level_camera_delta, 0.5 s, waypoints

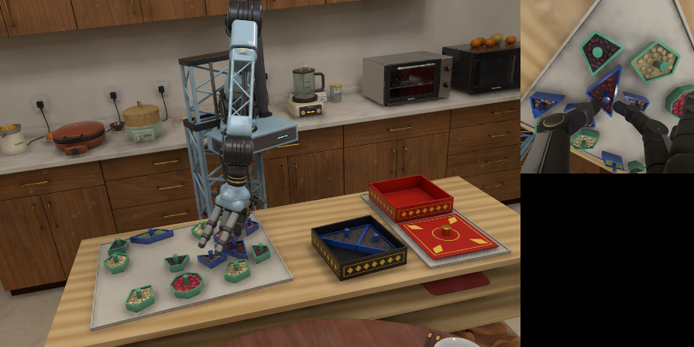R -145 700 1190, -16 99 3, -51 -6 -86, 20, tips 0 -23 176, 30 125 157, 0 21 178, -30 123 158. Base. Camera 782, -3 39 92, 100 9 0

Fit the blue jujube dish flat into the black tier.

R499525501500500500501t500500500i500501500m500499500r500502498 B500500500
